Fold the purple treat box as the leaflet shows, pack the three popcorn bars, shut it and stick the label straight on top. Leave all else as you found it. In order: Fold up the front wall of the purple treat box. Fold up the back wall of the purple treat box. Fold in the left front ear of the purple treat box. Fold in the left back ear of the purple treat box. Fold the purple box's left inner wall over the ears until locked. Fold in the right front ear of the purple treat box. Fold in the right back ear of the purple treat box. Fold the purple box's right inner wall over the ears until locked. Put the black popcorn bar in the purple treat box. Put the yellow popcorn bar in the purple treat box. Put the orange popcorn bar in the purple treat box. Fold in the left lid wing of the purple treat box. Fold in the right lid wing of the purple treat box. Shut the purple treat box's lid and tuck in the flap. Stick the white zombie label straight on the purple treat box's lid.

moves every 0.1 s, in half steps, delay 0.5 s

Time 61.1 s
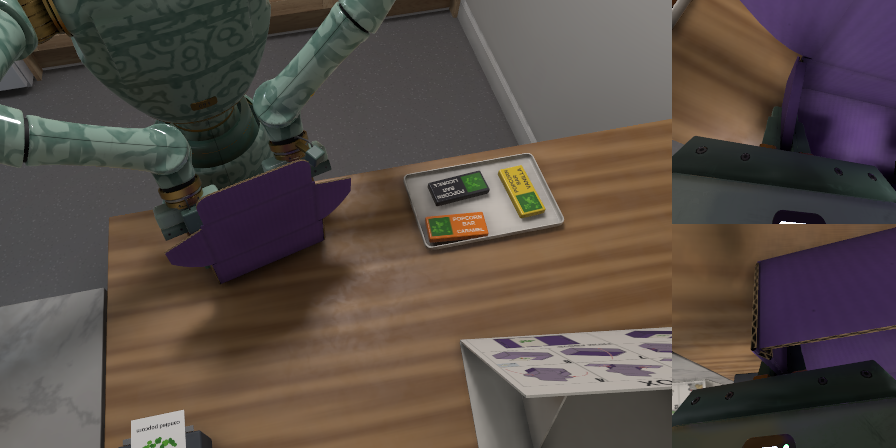C559 R442713356523584451589502545008e370629368 L487714380524583451410501457009e519618435

R496530501
R494534503
R493538501
R493536501
R501500499500500500500 L501500499500500500500
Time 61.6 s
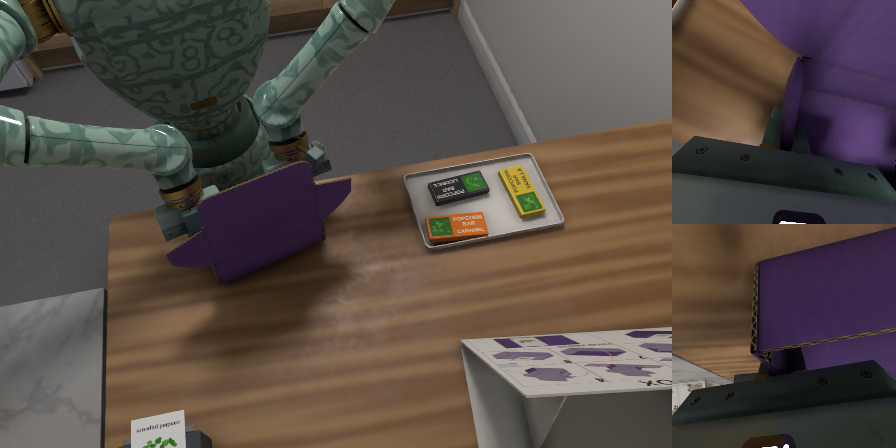C559 R442714356523584451589502545009e370629368 L487714380524584452410501457009e519618435

hold
hold
hold
hold
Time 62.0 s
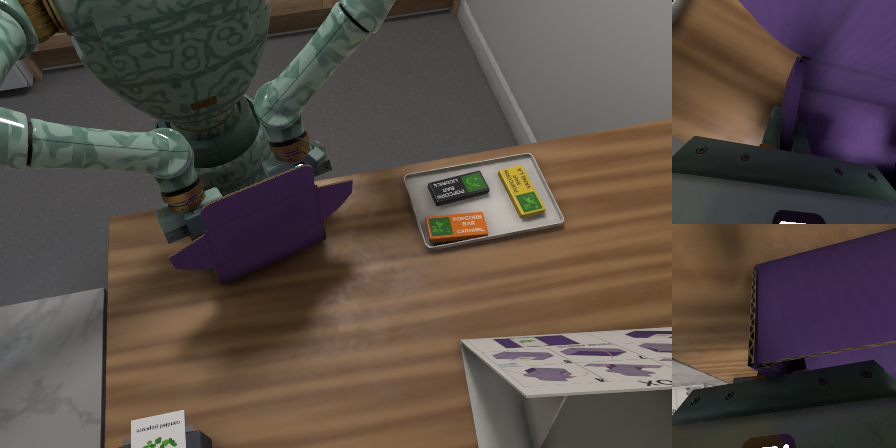C559 R442715356523585452589501545009e371630368 L488714381524585453410501456009e519619435

R496500504494500500510
R492498506492500500504
hold
hold
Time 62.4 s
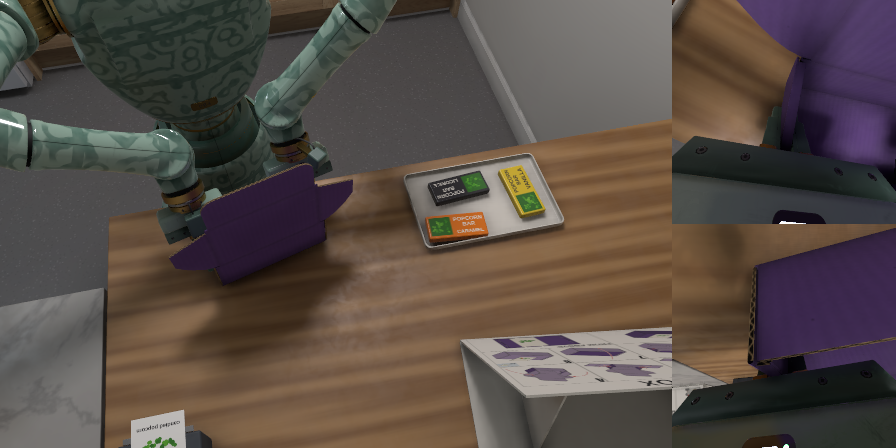C559 R443715356523585453589501545009e371630368 L488714380524585453410501456009e519619435

hold
hold
hold
hold
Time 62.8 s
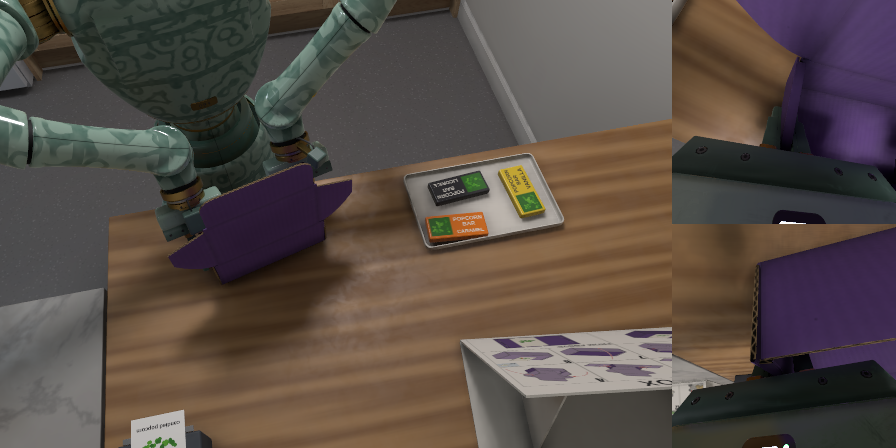C559 R442714356522584450589503545013e371629368 L488714380524585453410501456009e519618435

R497502503499498499518 L500500500500500500523
hold
R499504501500500500500
hold
R494486511 L494484511
R485454530 L486452528
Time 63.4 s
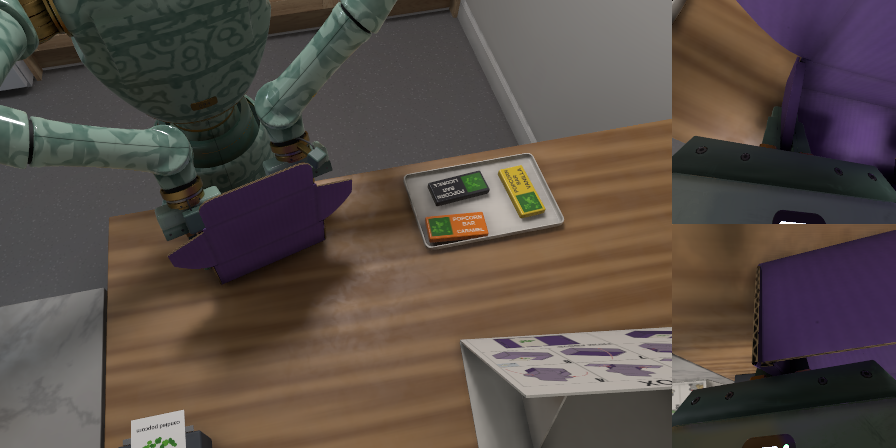C559 R442714356523584450589503545013e371629368 L488714380524585453410501456009e519618435

R480428545 L480426540
R479422550 L478420545
R475436531516516496504 L509430537503486503505
R470454502545544486500 L561444521507464513500
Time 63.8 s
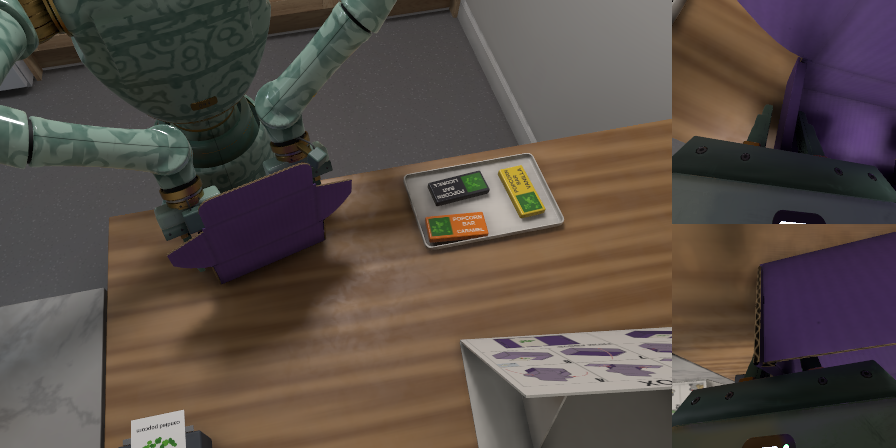C559 R442714356523584450589503545031e371629368 L488714380524585453410501456032e520618435

R467466482566562476507 L593458511510448521511e571506573
R469468477572568473500 L605470508511444523500e577536568
R470466476571570474504 L602484508511444523516
R470464476571570474500 L598502510510446521500
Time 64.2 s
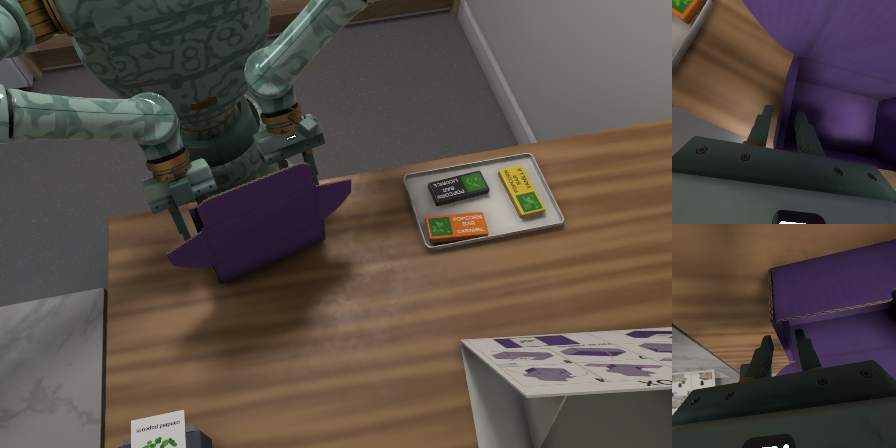C559 R438702364523583450589502545031e367620370 L484701388523585453410501457032e520608441

R473462473572568473504 L593514508509448520505e537538534
R474460472572566473500 L589522510510450518500e537550528
R483458469572564473505 L588526508510450518504e534554525
R493452462572562470500 L588526508509450517500
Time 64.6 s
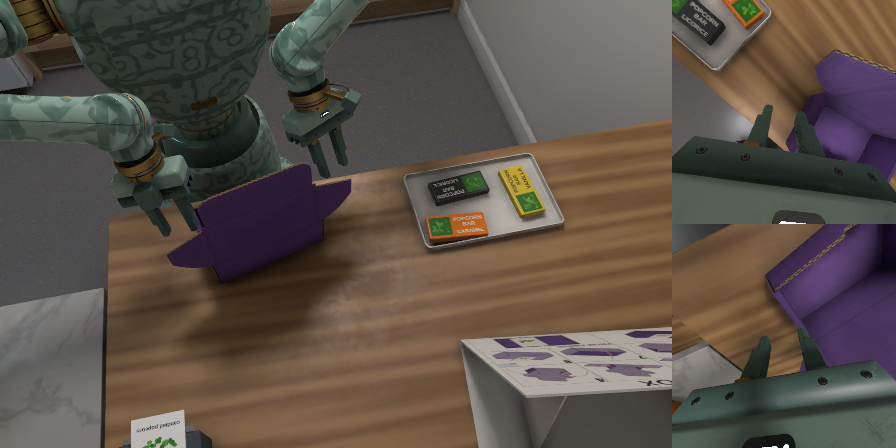C559 R431693362522595479598478502038e349623370 L501691392525591467430494429042e532608456

R513448453564550464508 L588524508509452517505
R539448446548528460500 L585524508507452518500
R544460456530512467500 L583526507507452518505
R527480479514504483500 L582526505509454517500
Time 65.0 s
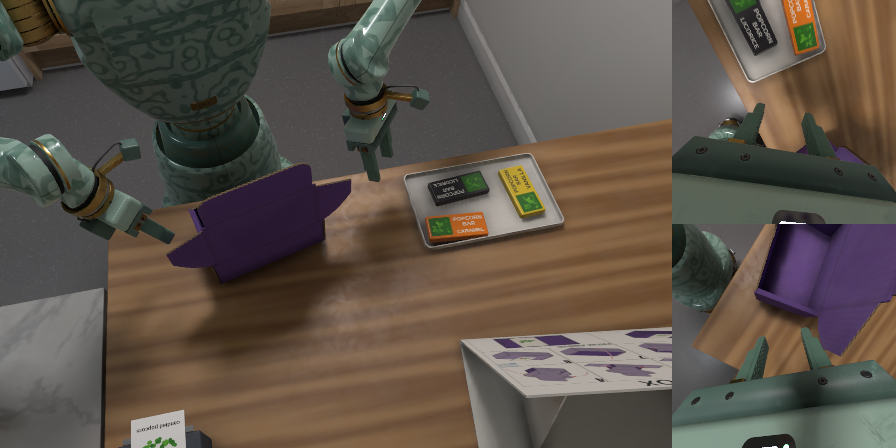C559 R425685356539591516577477441046e336632372 L522694394520596483464491407053e542617465

L562516505507466513500
R500498503499500499500 L531506503501482507500
L510502501500492503500
hold
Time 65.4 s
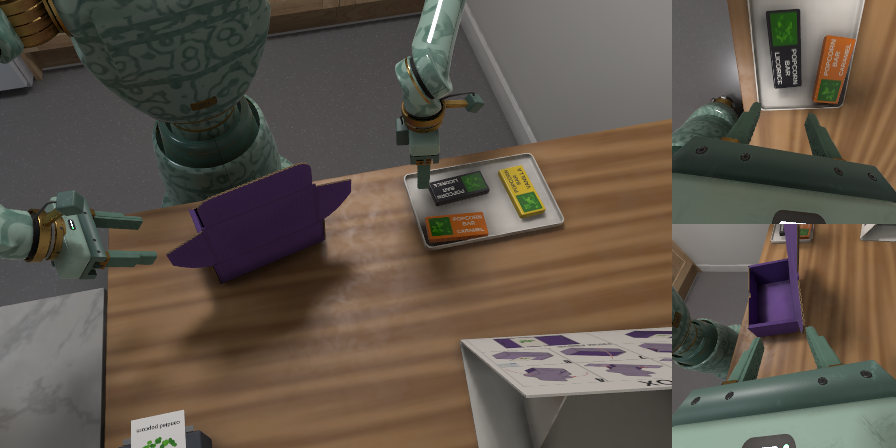C559 R427674346568565534547498412059e334641372 L541699396510599495502495400062e546626468

hold
hold
hold
hold
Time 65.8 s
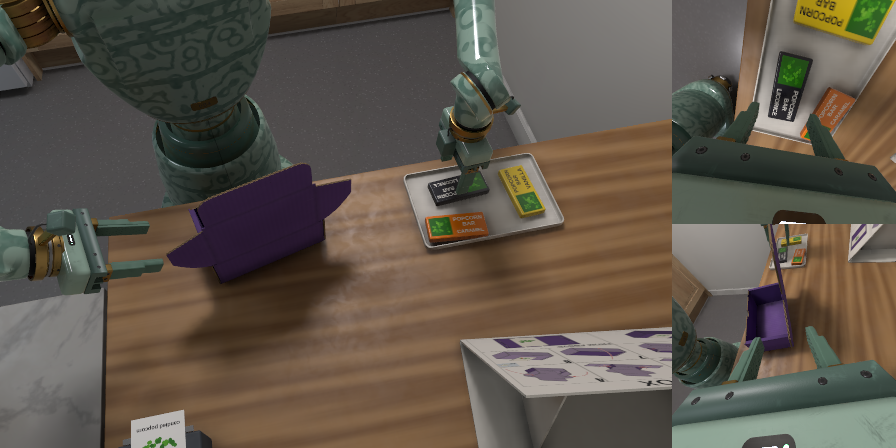C559 R430672343573557537545500411059e337643371 L554704397500600501527501404067e547630467

L516522504500502500500
L528544506
L525548506
L513538501
L503530500
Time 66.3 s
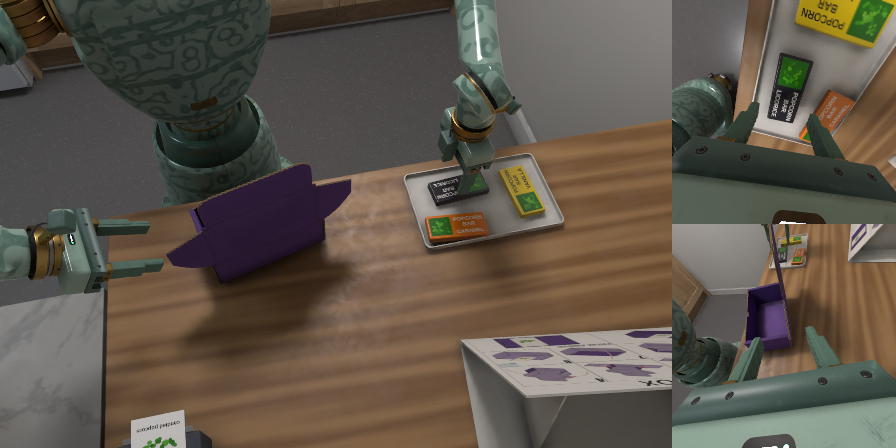C559 R430672343573557537545499411059e337643371 L554704397499600501529501404067e547630467

L500528503
L500518503
hold
hold
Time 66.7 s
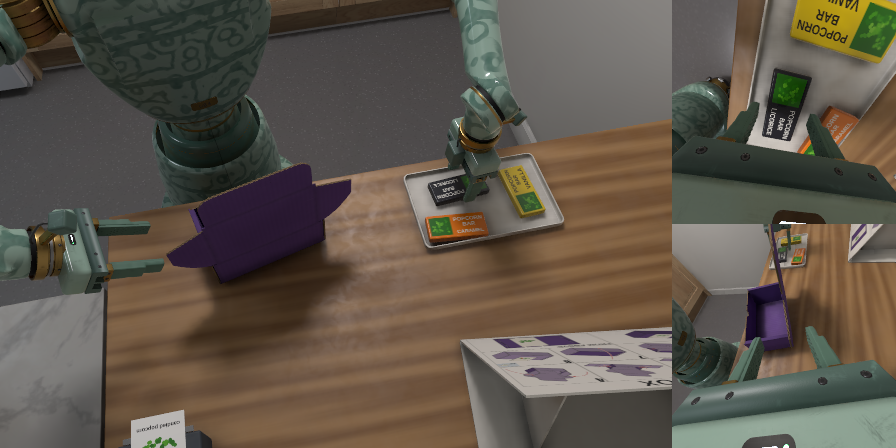C559 R430672343573558537545499411059e337643371 L559711398499600501528501404067e547635466

L500498500500502500497
hold
L499498501500500500497
hold
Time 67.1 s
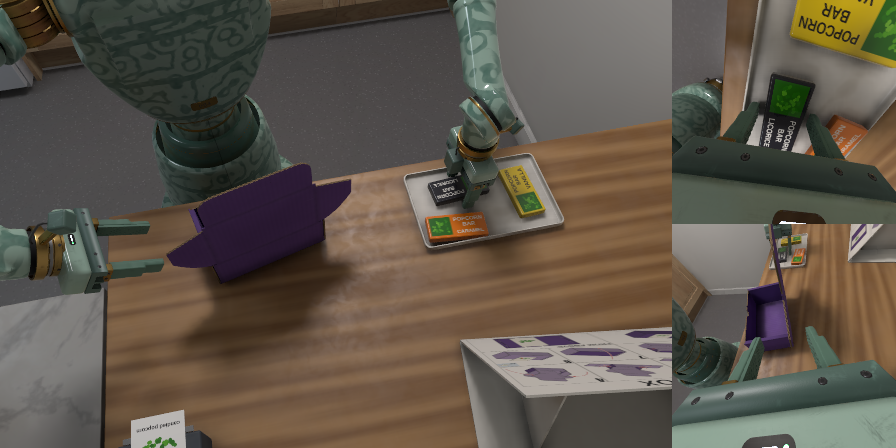C559 R430672343573557537545499411059e337643371 L559717398499600501528501404067e547638465

L499498501499500499497
hold
L500498500500500500497
hold
L500500500500500500497
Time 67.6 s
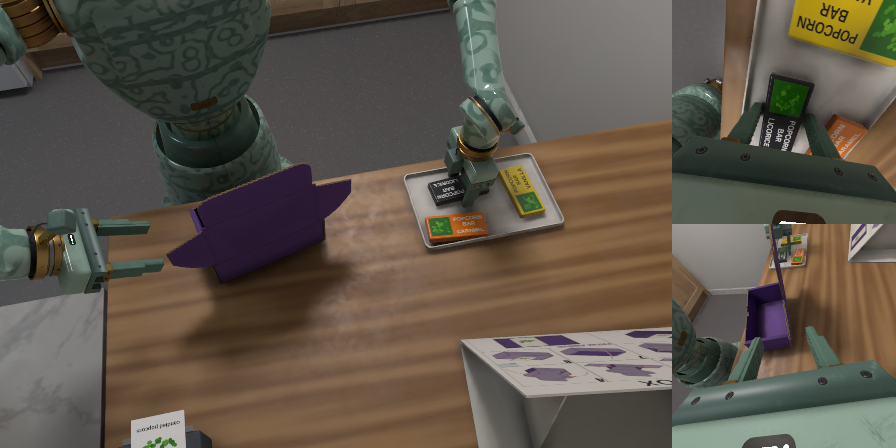C559 R430672343573557537545499411059e337643371 L559717398499600501527501404061e547638465

hold
L499498501500500500497
hold
L500498503500500500497
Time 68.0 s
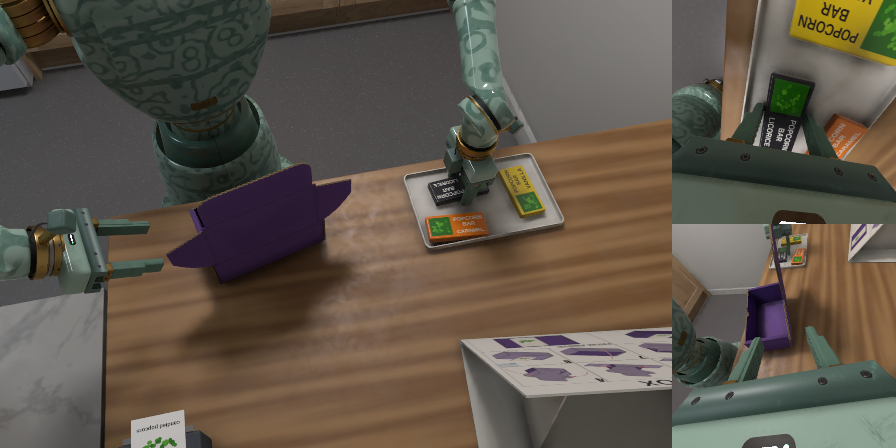C559 R430672343573557537545499411059e337643371 L559717398500600501527501404055e547637465

hold
L500496500
L500476500
L500456500
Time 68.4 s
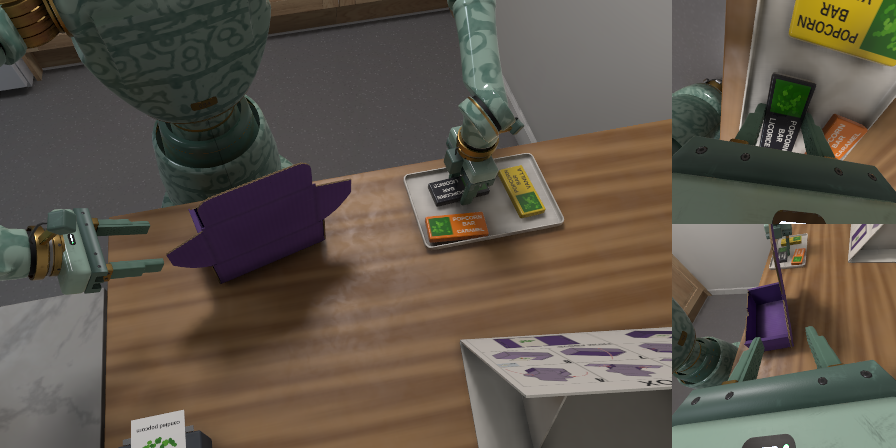C559 R430672343573557537545499411059e337643371 L559717398500600501527501404050e547638465

L499448501
L499450501
L500470500
L500490500
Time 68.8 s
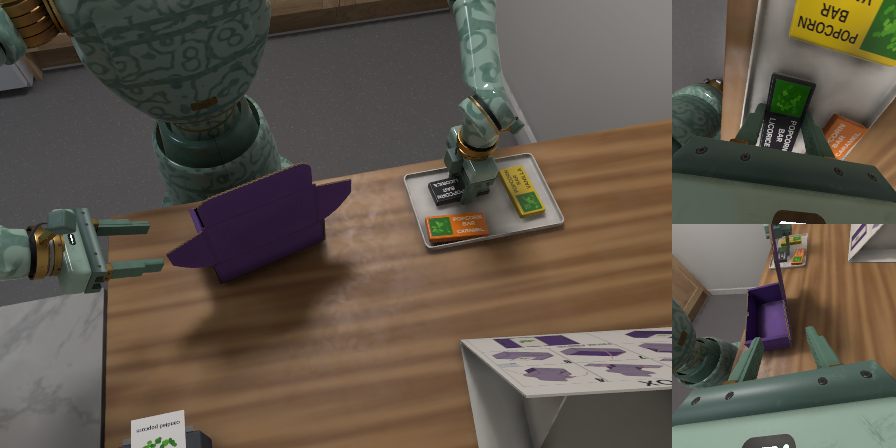C559 R430672343573557537545499411059e337643371 L559717398500600501527501404050e547637465

hold
hold
L456482504500498500500
L415468506500496500500
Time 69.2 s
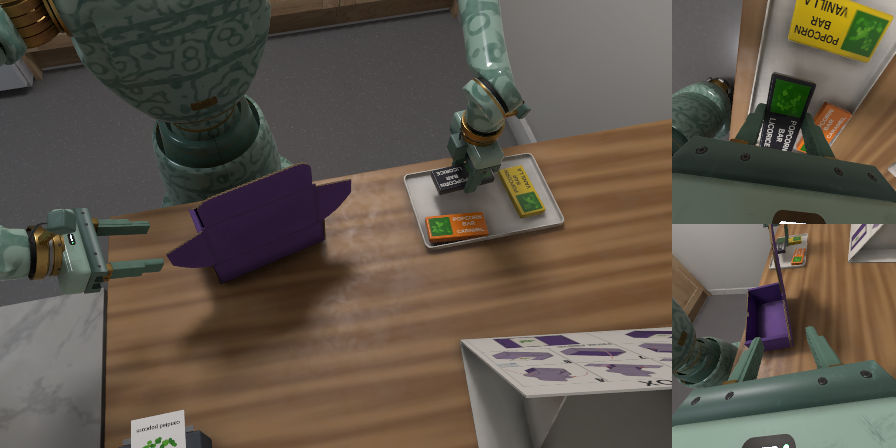C559 R430672343573557537545499411059e337643371 L559707398500600501527501404050e547633467

L398462506500494500500
L398464506501494499500e492468497
L398464506
L398464506501496501500
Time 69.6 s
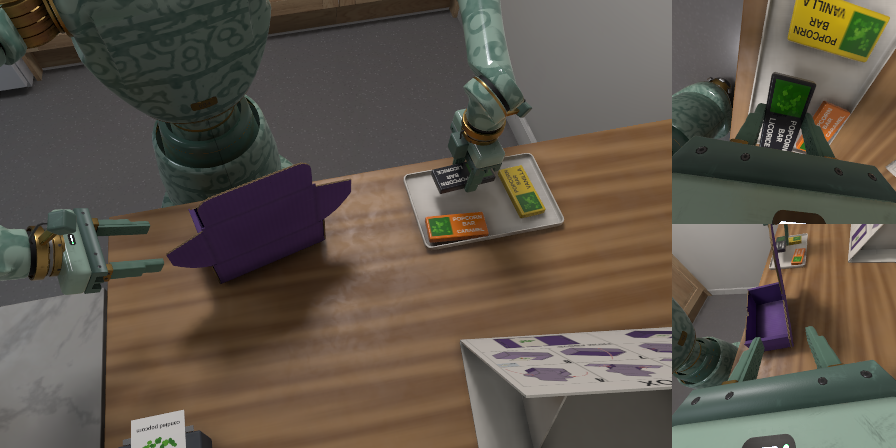C559 R430672343573557537545499411059e337643371 L559706398500600501527501404050e547632467

L397466505501494501500
L398466503500494500500
L400472496500494500500
L401480489
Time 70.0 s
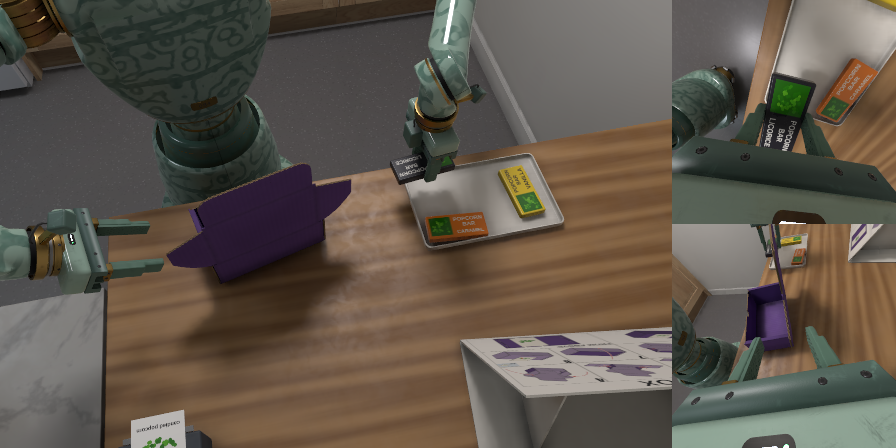C559 R430672343573557537545499411059e337643371 L537698398501600501531501405050e546627468

L405492476500496503500
L407500466500494503500
L409506461
L412508458500496500500
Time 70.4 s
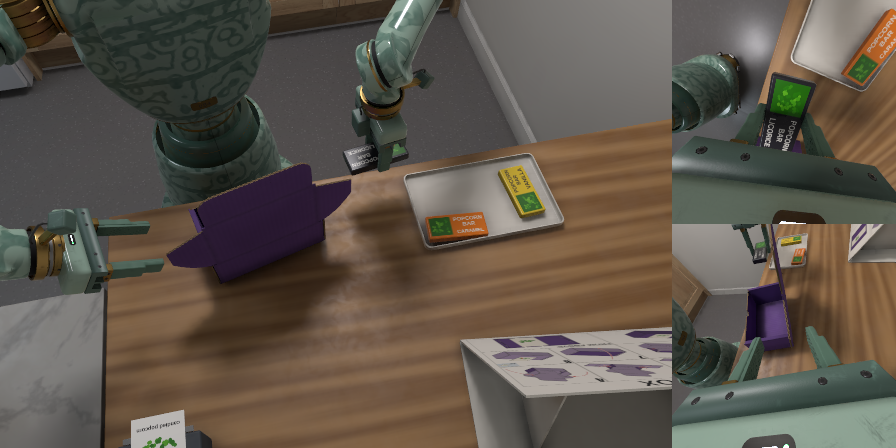C559 R430672343573557537545499411059e337643371 L515691399501600501535500406050e543621464

L414510459500494500500e440498435
L414508459499494501500e436504437
L414508459499496501500
L416512459499496501500
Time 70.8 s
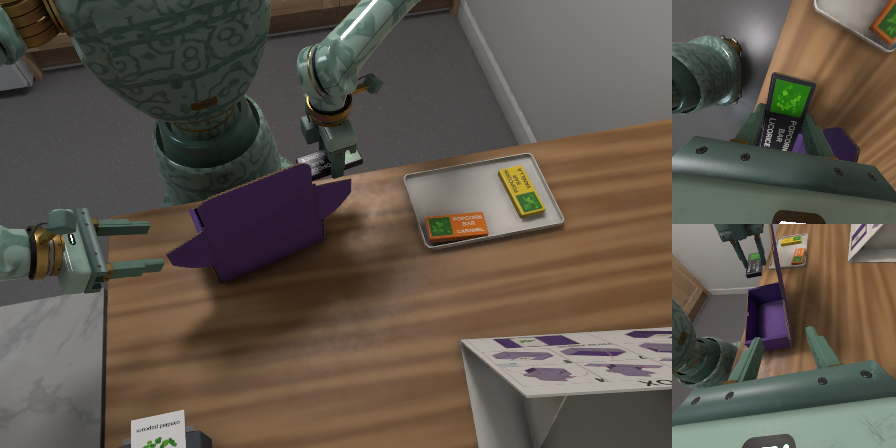C559 R430672343573558537545499411059e337643371 L494690392500600501538501408050e536619452

L429526466499496501500
L449542475
L473558487
L492570497
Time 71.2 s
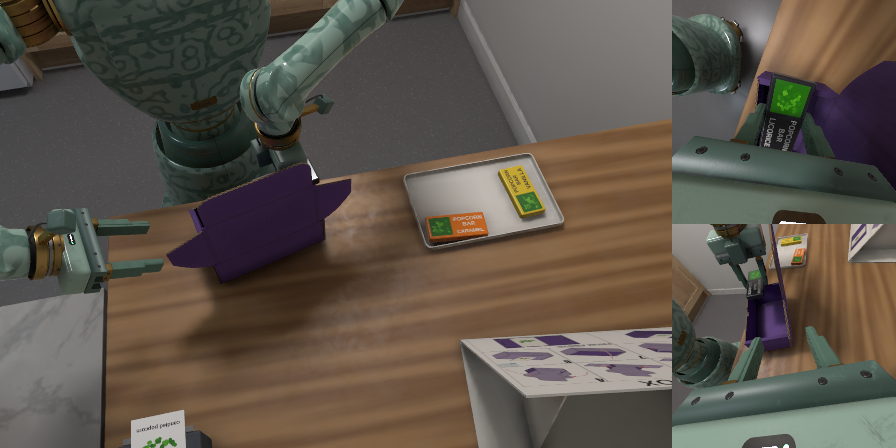C559 R430672343573557537545499411059e337642371 L475692383500600501542501409050e523620437

L501572501
L501568501500498500500
L501552501
L500534500499500499509
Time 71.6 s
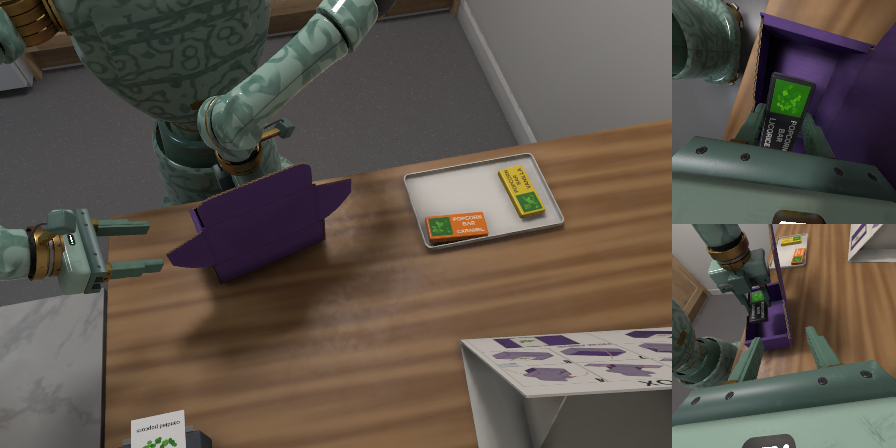C559 R430672343573557537545499411059e337642371 L462697377500600501544501410050e511625427

L500516500
hold
hold
hold
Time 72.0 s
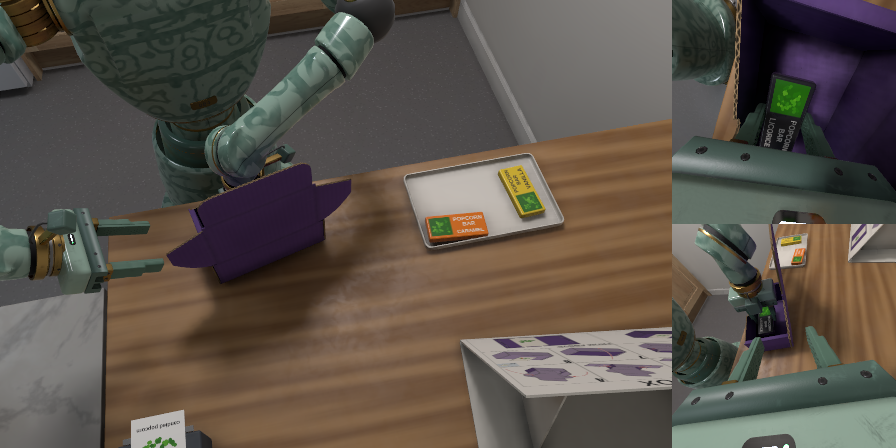C559 R430672343573557537545499411059e337642371 L461713376500600501544501410050e510634424

hold
L500460503
L500422503
L500408500
L506412503500498500500
L533426515497490503500
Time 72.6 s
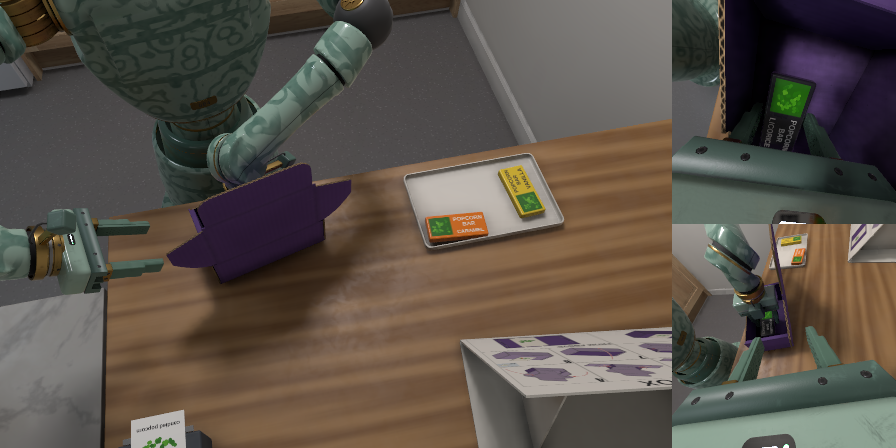C559 R430672343573557537545499411059e337642371 L461718376501600501544500410059e509637424

L561446532494480503503
L588464545493472504500
L601476549492466503500
L603484552492464503500
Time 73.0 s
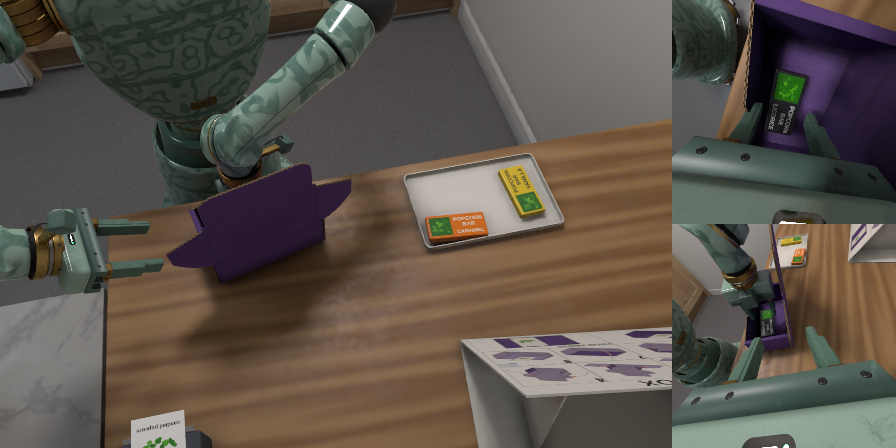C559 R430672343573557537545499411059e337642371 L461707376500600500544500410059e510629425

L605486551492466503500
L605492539493466504500
L603500527493468504503
L602508514492468503500
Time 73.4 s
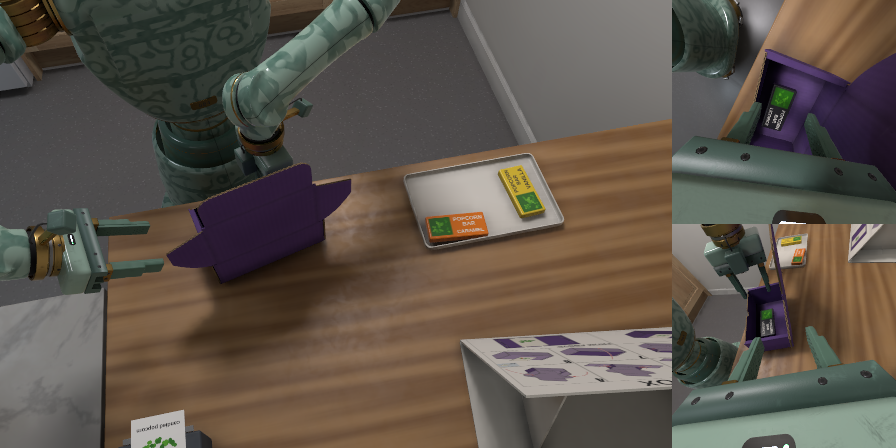C559 R430672343573557537545499411059e337642371 L473692382498600496556498417062e522621436

L599514505492470503500
L596514503494472503500
L595514501493472501500e519516544
L596514500492470503500e516514544
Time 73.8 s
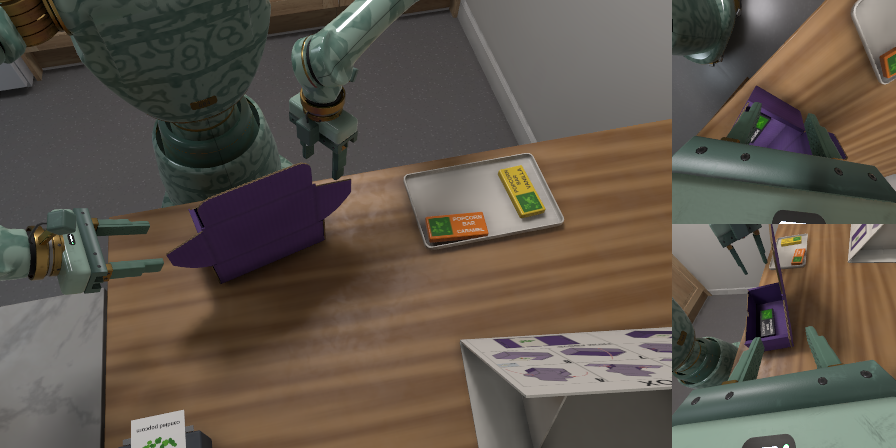C559 R430672343573557537545499411059e337642371 L493689391497599489573495432062e539622456

L596514500492470503500
L598512501492470503500
L598514501492472503503
L596514500492472503500
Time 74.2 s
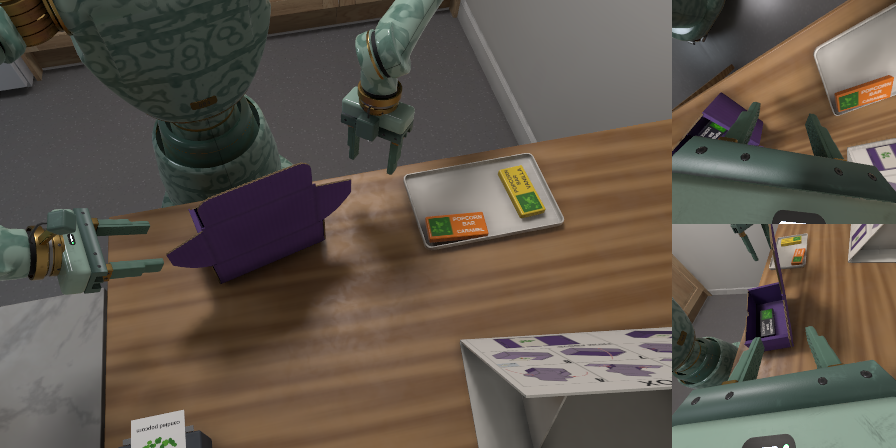C559 R430672343573557537545499411059e337642371 L518691394497598482588494453065e547627470

L596514500493470501500
L595512501493470501500
L596512500492472503500
L598514501492472503500
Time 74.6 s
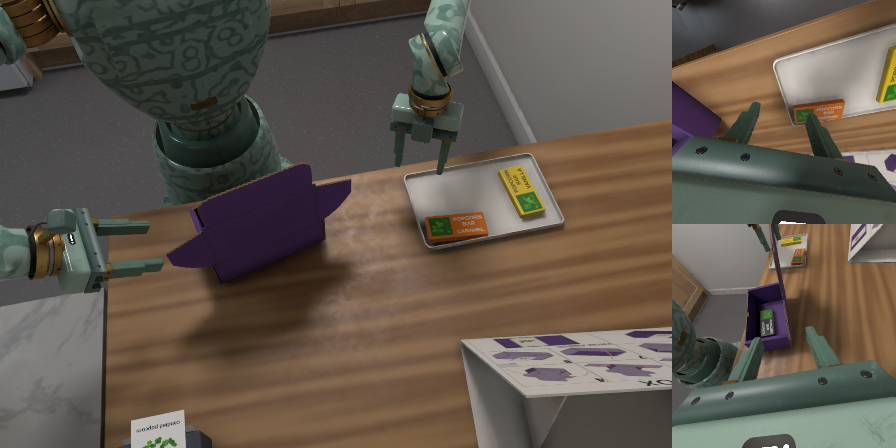C559 R430672343573557537545499411059e337643371 L539695395499597476597495475065e550631479

L598514501492472503500
L592512501492472503500
L582512500493474501500
L554506500494484500500
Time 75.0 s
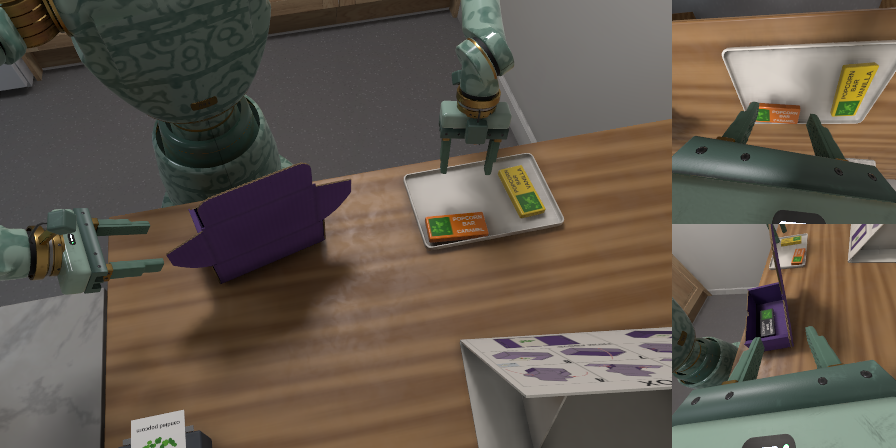C559 R430672343573557537545499411059e337643371 L561698395503596471600496497068e551635483

L524502499496494499500
L504498499499498499500
hold
hold
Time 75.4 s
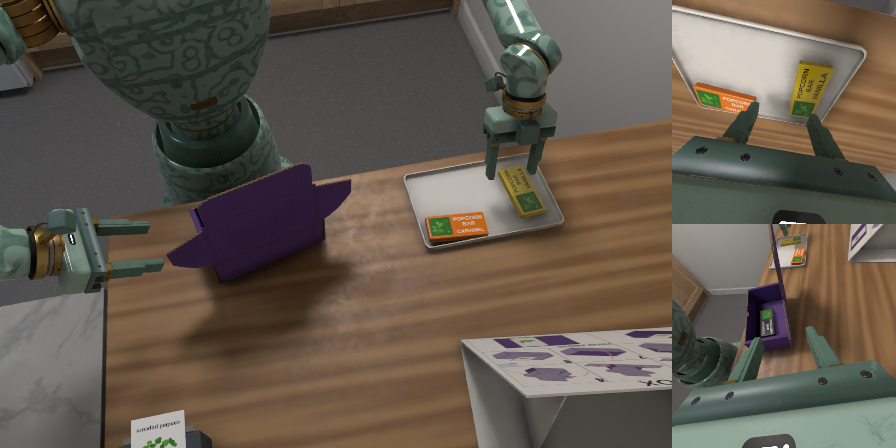C559 R430672343573557537545499411059e337643371 L582701396507594466598500518068e552639481

hold
hold
hold
hold
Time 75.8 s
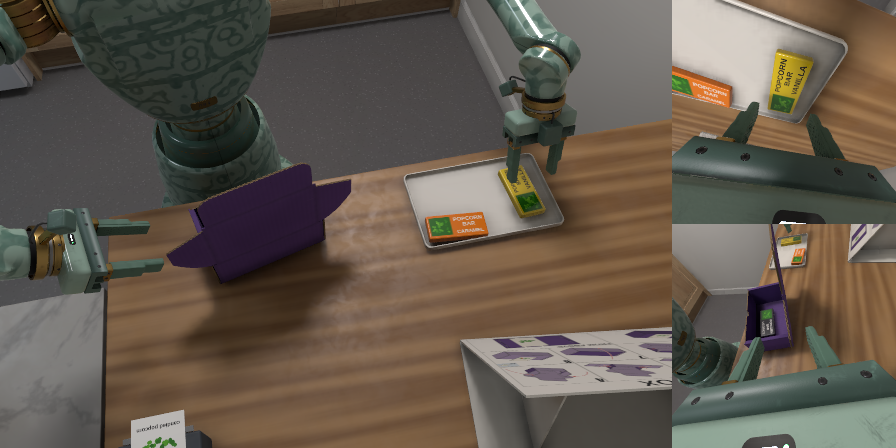C559 R430672343573557537545499411059e337643371 L589702396509593464597500526068e551641480

L500498500
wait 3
L497526506500500500503
L496552507
L497552506e501516496
L499538504e500506494
L499528501e500512494
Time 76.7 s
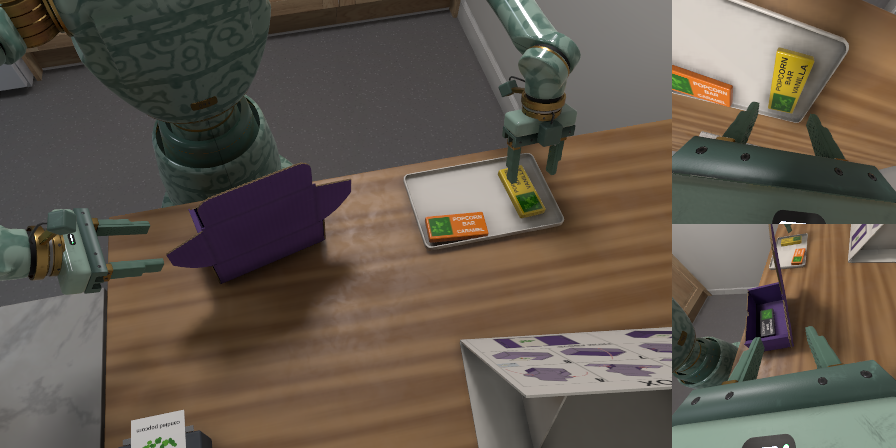C559 R430672343573557537545499411059e337643371 L589702396509593464597500526068e551641479

L499526501e499512499
L500516503
hold
hold
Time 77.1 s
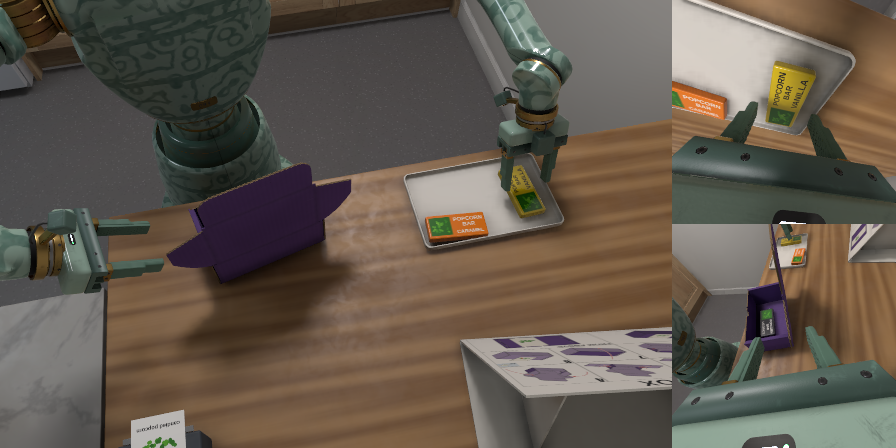C559 R430672343573558537545499411059e337643371 L589711397509593465597500525071e552644479

L500498500500500500497
hold
L500498500500500500497
L499498501
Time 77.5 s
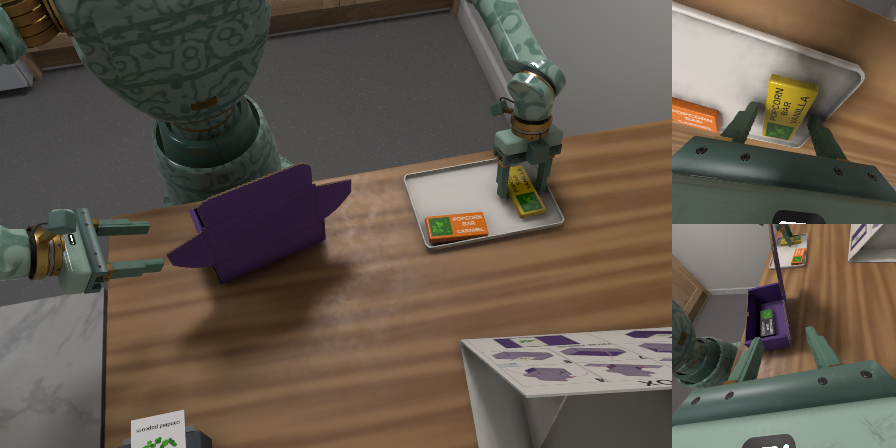C559 R430672343573557537545499411059e337643371 L589716397509593465597500525071e551645479

L499498501500500500497
hold
L500498500500500500497
hold
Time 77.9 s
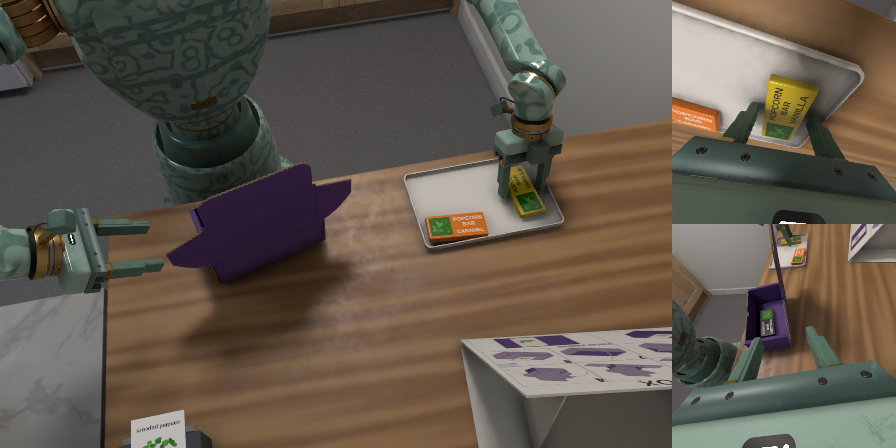C559 R430672343573557537545499411059e337643371 L589716397509593465597500525068e551645478

L499498501500500500497
hold
L499500501500500500497
L500500500
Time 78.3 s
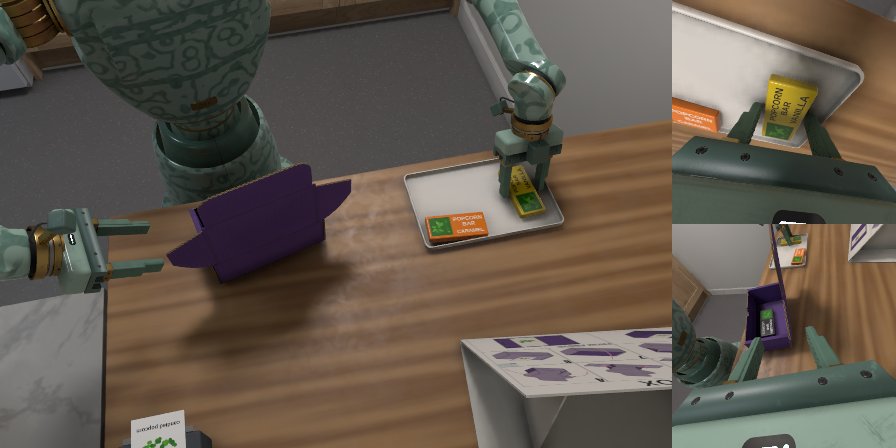C559 R430672343573557537545499411059e337643371 L589716397509593465597500525062e551645478

L500498500500500500497
hold
L499498501500500500497
hold
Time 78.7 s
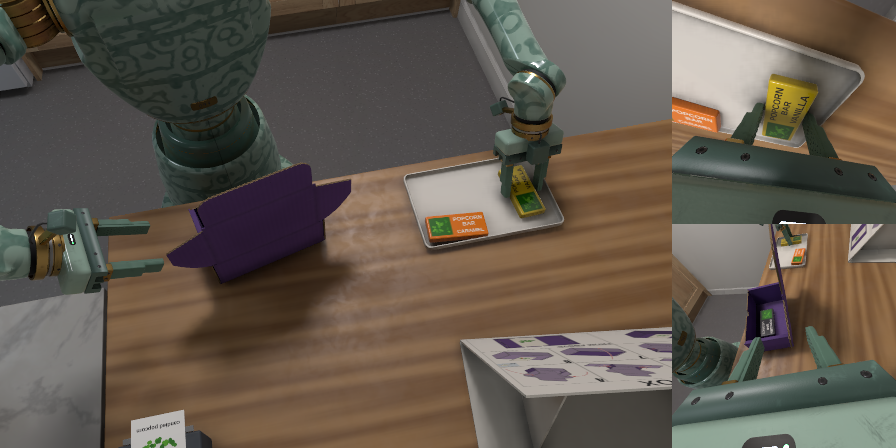C559 R430672343573557537545499411059e337643371 L589716397509593465597500525056e551645478

L500494500
L500476500499500499497
L499456501
L500448503500500500500
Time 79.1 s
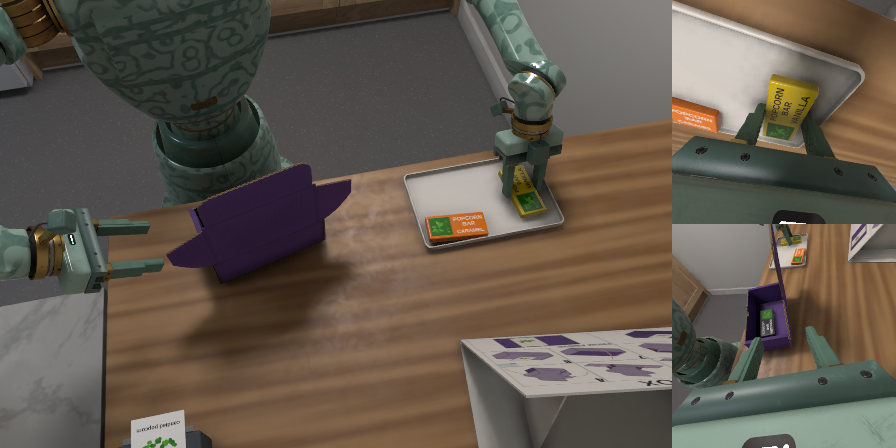C559 R430672343573557537545499411059e337643371 L589716397509593465597500525050e551645478

L501450501
L500470500
hold
hold
hold
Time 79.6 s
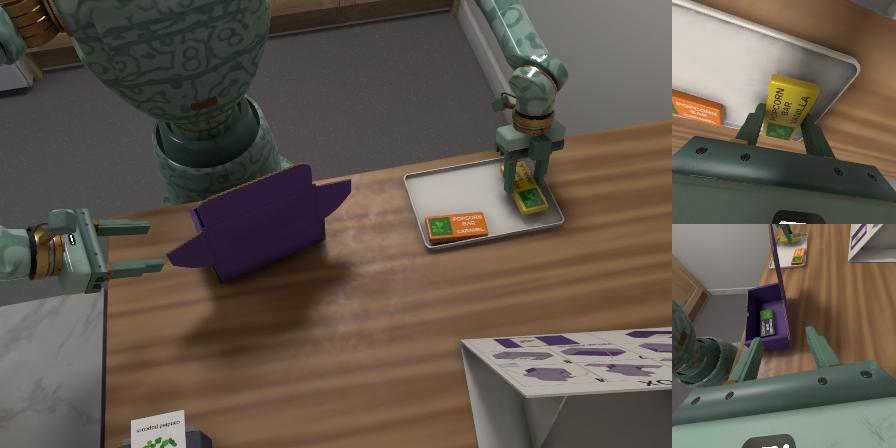C559 R430672343573557537545499411059e337643371 L589712397510593464597500525050e552644480

hold
L455488506500516500500
L411476510500534500500
L395472514500538500500
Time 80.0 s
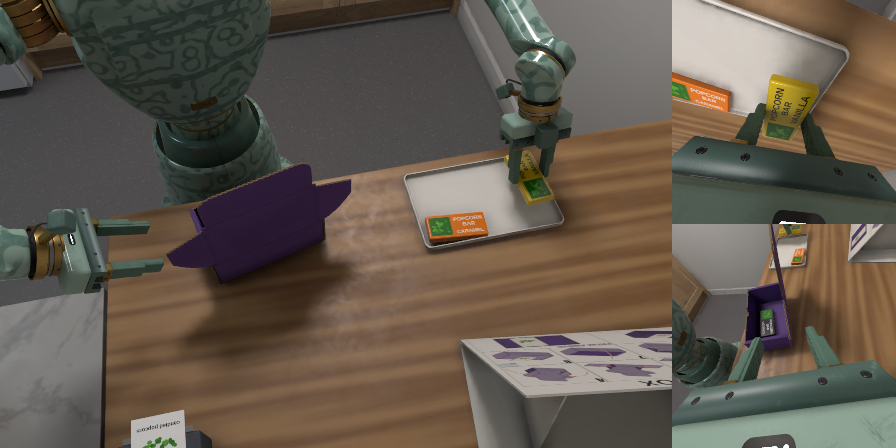C559 R430672343573557537545499411059e337643371 L589705397509593465597500526050e552641480

L394474513500538500500
L395476512499540501500
L394474513499540501500
L393474514501540501500e499484513
L395476514501540501500
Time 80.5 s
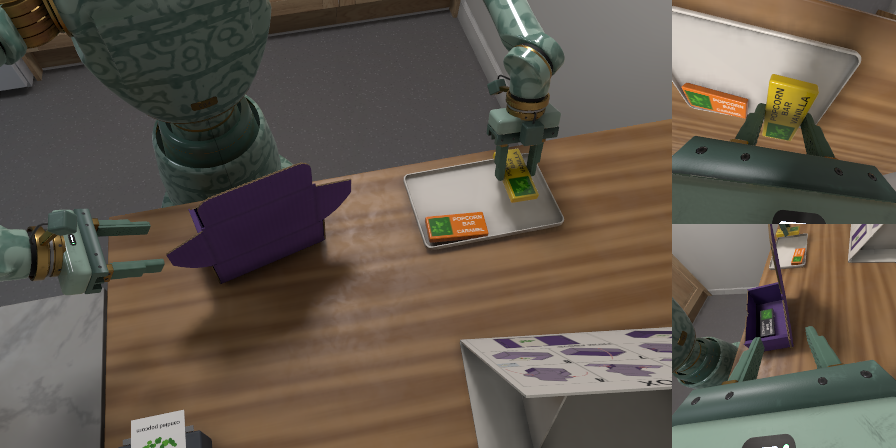C559 R430672343573557537545499411059e337643371 L579703397505593464599500514050e552640485

L395476514501540501500
L395476514501540501500
L394476513500540503500
L395478512500538503500
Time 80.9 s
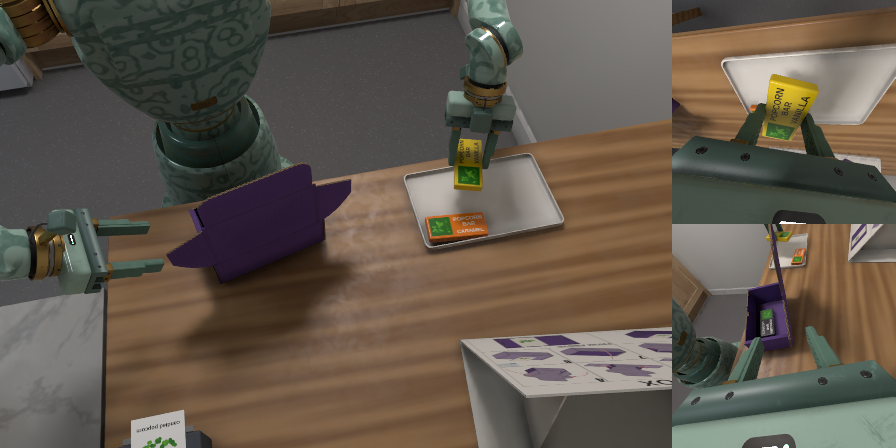C559 R430672343573557537545499411059e337643371 L560698399496593463599500488050e552639492

L397482502500536500500
L398488489500532500500e493480448
L404496475500526503500e487478434
L409502463500522503500
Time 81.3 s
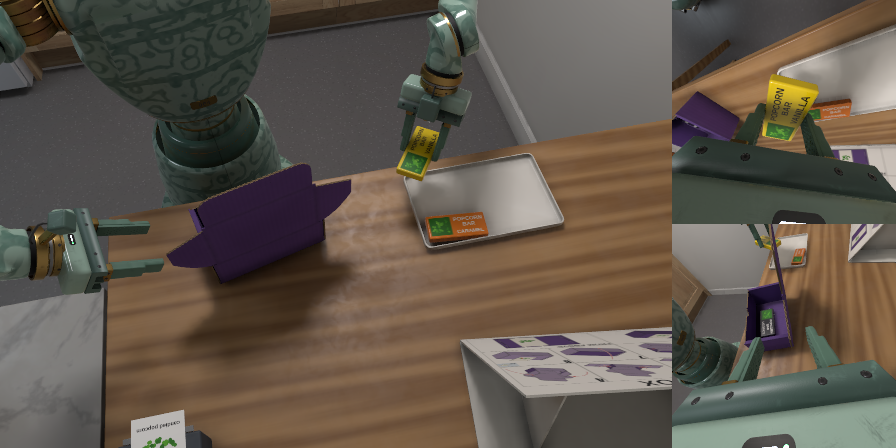C559 R430672343573557537545499411059e337642371 L534693402484593467590500456050e552636492

L412506458500520500500
L412508458500518500500
L414506456499520501500
L414506456499520501500
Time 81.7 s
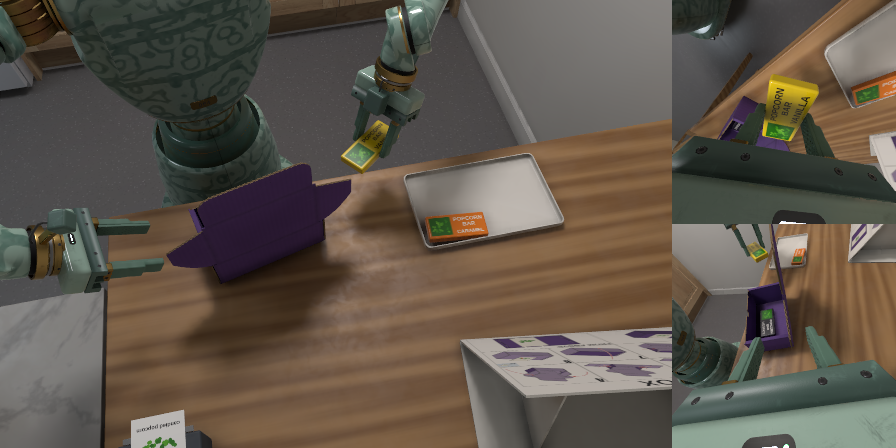C559 R430672343573557537545499411059e337642371 L512689401476593472575500434050e551633484

L414508456499518501500
L412508455499518501500
L414508456499518501500
L419514459499518501500e443504432
